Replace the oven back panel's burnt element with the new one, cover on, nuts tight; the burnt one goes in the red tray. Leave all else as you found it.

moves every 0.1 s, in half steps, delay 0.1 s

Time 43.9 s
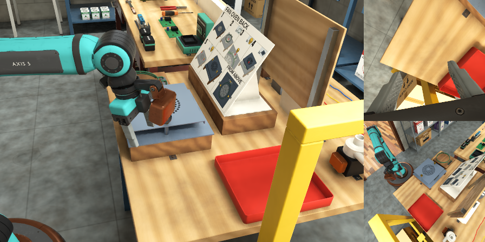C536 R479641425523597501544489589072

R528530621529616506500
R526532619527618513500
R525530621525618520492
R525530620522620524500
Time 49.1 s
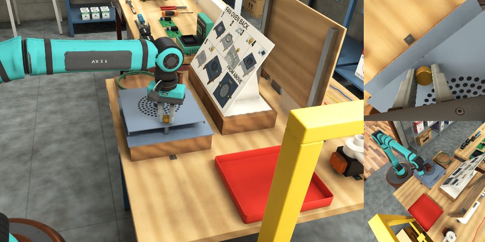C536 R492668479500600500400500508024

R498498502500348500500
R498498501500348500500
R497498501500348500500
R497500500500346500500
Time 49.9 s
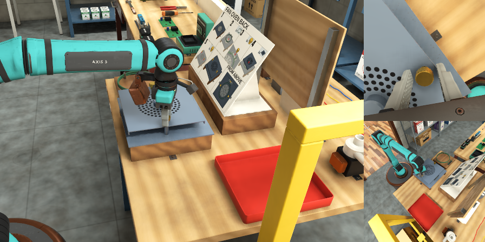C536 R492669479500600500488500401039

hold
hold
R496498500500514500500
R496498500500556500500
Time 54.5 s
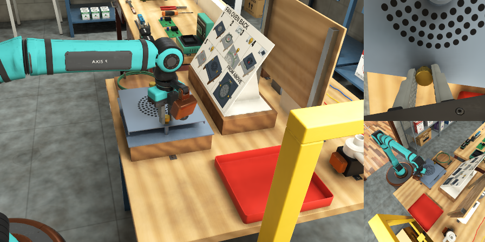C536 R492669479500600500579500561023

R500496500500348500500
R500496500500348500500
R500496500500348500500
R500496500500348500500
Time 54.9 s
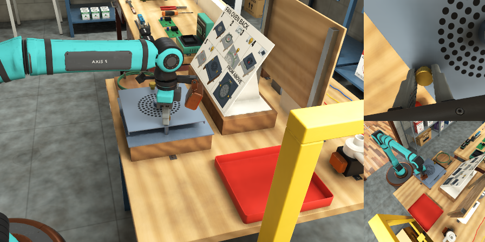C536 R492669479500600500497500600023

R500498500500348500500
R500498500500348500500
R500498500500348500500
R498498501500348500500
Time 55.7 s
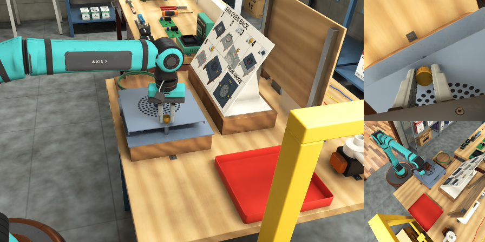C536 R492669479500600500401500488023

R498498499500348500500
R497498501500348500500
R499498501500350500514
R498498501500380500511
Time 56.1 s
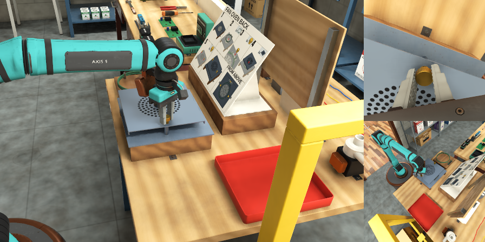C536 R492669479500600500443500418023

R498498501500426500500
hold
R496496498500492500500
R498496500500532500500
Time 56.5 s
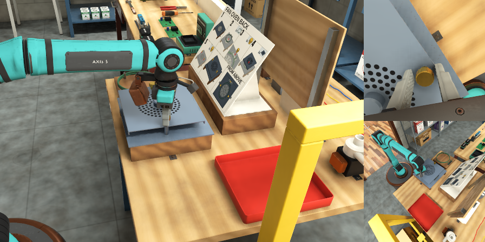C536 R492669479500600500492500400034

R498498500500578500500
R498498500500620500500
R498498500500642500500
R497496499500650500500
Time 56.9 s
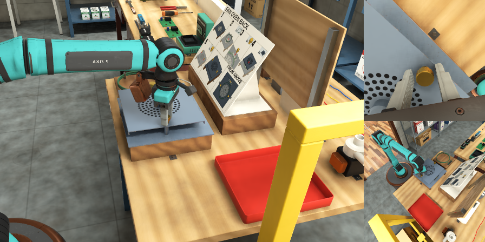C536 R492669479500600500462500407034

R497496499500652500500
R497498500500652500500
R496498500500652500500
R496498499500652500500
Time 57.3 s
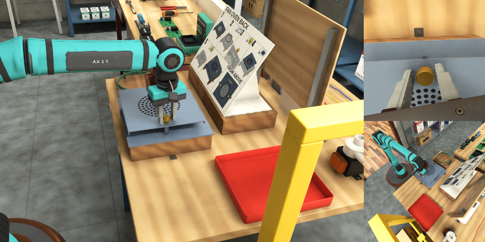C536 R492669479500600500406500465034

R496496499500652498500
R498496500500652498500
R498496501499652498500
R498498501500652500500
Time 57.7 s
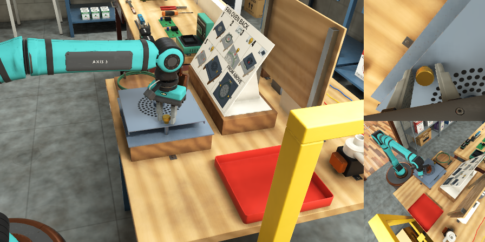C536 R492669479500600500411500546034

R497498500500652500500
R497498500500652500500
R496498500500652500500
R496498499500652500500
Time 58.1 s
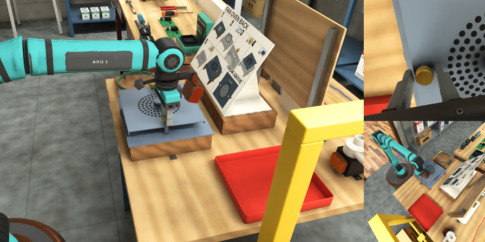C536 R492669479500600500475500597034

R498498500498652500500
R498496500498652500500
R498496501498652501500
R497496499500652500500
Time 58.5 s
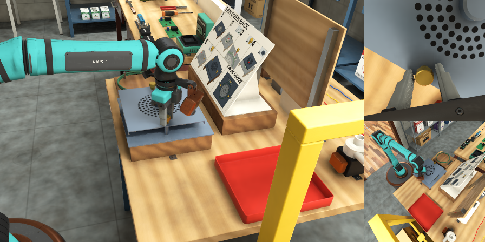C536 R492669479500600500555500584034

R497498500500654500500
R497498501500654500500
R497498501500652500500
R498498500500618500500
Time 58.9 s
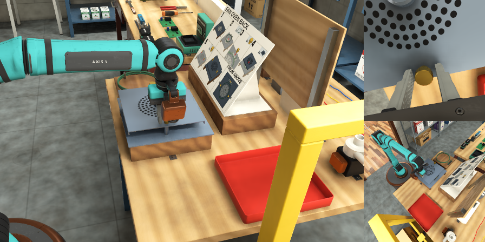C536 R492669479500600500599500515034

R498498500500574500500
hold
R498498501500510500466
hold
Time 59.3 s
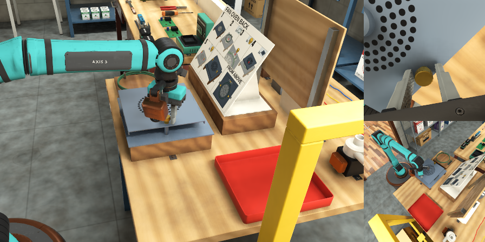C536 R492669479500600500593500464034

R496496500
hold
R497496499500498500500
R497496499500466500500
R497496499500420500500
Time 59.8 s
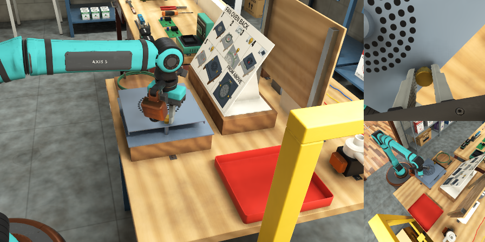C536 R492669479500600500593500463023

R497496499500380500500
R498496499500358500500
R498496498500352500500
R498496498500348500500
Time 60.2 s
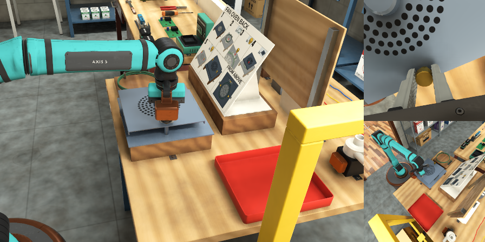C536 R492669479500600500599500514023

R498496499500348500500
R498496499500348500500
R500496500500348500500
R500496500500348500500
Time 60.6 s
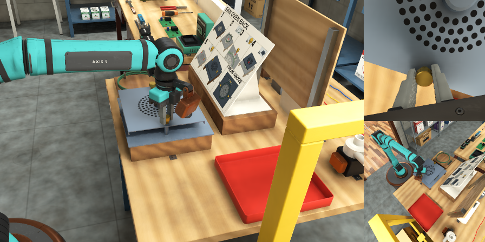C536 R491669479500600500565500576023

R500496500500348500500
R500496500500348500500
R500496500500348500500
R500496500500348500500
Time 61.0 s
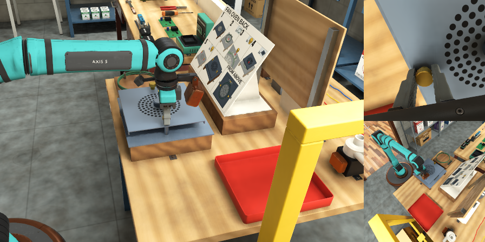C536 R491669479500600500477500597023

R500496500501348498500
R500498500501346498500
R500498500502346499500
R498498501502346499500
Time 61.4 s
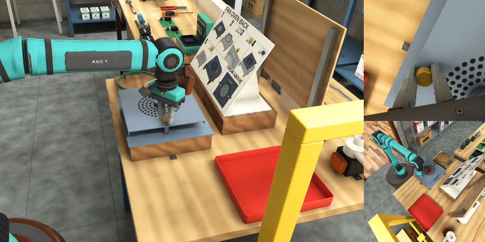C536 R491669479500600500412500548023

R498498501502348499500
R498498502500348500500
R498498502500348500500
R497498501500348500500
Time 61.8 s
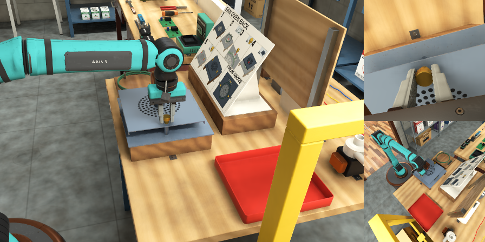C536 R492669479500600500403500477023

R497498501500348500500
R497498500500350500500
R498498501500380500500
R498498501500426500500
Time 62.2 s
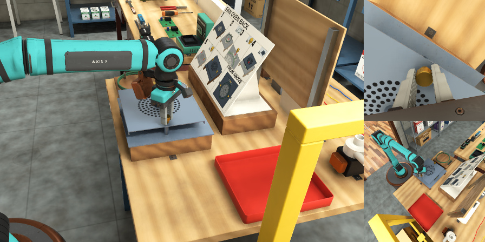C536 R492669479500600500461500408023

hold
hold
hold
hold
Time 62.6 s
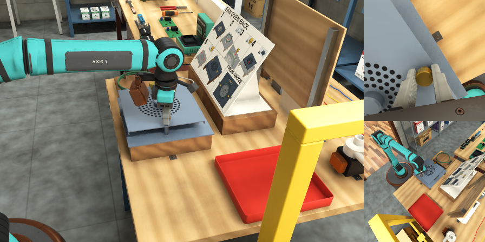C536 R492669479500600500492500400023

R498498500500500500514
R498498500500500500511
hold
hold
